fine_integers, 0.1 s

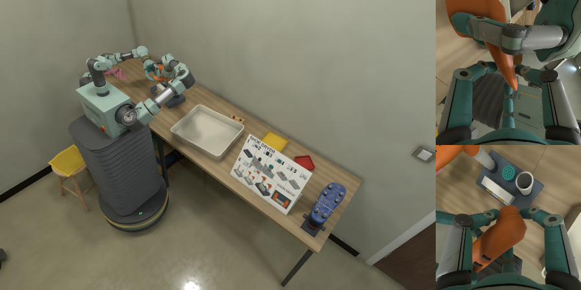R 533 56 257, 22 38 -90, -5 -91 -40, 40, tips 0 -26 145, 25 16 146, -24 14 146. L 452 74 298, -25 -90 -37, 38 -44 81, 37, tips 0 22 147, 27 -14 146, -23 -14 147. Base. Camera -509 -1236 1429, 52 40 -75, 65 -76 5
53324,5614,25668,-27199,1378,-2877,3962,0,-2561,14549,2505,1557,14559,-2437,1444,14563,45218,7442,29810,19695,2350,-5106,3662,0,2198,14683,2678,-1398,14614,-2290,-1380,14725,0,0,0

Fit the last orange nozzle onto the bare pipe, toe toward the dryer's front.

53326,5605,25679,-27198,1382,-2867,2487,0,96,13174,-895,-548,12342,921,-562,12404,45207,7436,29811,19717,2341,-5089,5138,0,3190,14682,3178,-1698,14714,-2853,-1694,14725,9,-2,-3
